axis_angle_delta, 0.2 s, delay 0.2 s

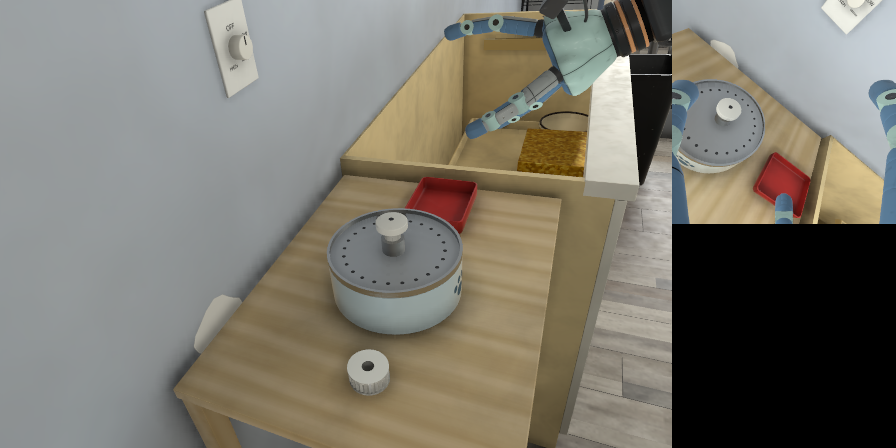R 380 -76 1138, 87 23 -44, 31 -94 12, 142, tips 0 -82 147, 71 41 147, -71 41 147. Base. Camera 187 500 1373, 51 -65 -57, -83 -54 -13

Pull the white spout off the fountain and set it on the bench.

position: 0.8 0.8 -0.4; rotation: -0.09 0.92 -0.37 4.0; gripper: 12.6; thumb: 0.0 1.2 0.0; index: -1.0 -0.6 0.0; middle: 1.0 -0.6 0.0
base: 0.0 0.0 0.0
